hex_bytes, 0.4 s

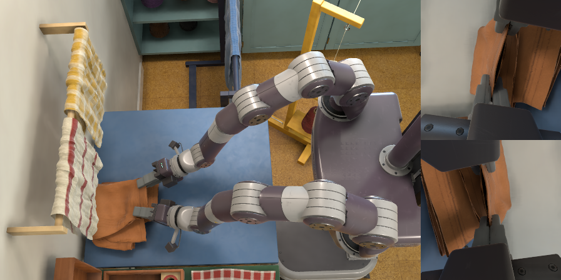R -278 1376 460, -87 41 -26, -42 -91 -1, 5. L -282 1373 368, -89 39 22, 41 91 1, 7. Base. Camera 2246, -4 91 40, 100 5 0

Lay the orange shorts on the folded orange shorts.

8236D075F88282480AF7482E92575677D7EC7D2F49800800800
